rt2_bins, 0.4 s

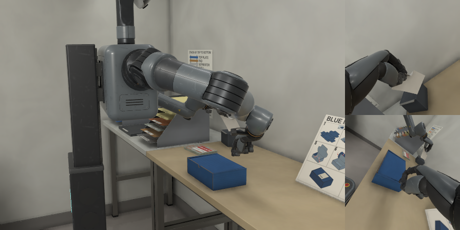R 444 -116 932, 2 13 -99, 14 98 13, 0, tips 35 77 94, 30 110 121, 6 40 65, -13 38 59. L 642 434 998, 59 24 -77, -78 -9 -62, 0, tips 17 -43 122, 24 -54 123, 6 -50 124, -13 -49 121. Base. Camera -170 -1299 1344, 28 94 -18, 96 -29 -2

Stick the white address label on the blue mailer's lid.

0 131 129 128 128 128 126 255 128 128 128 128 128 128 128 128 128 128 128 128 94 62 131 129 118 163 254 128 128 128 128 128 128 128 129 128 128 128 128 128 128 128
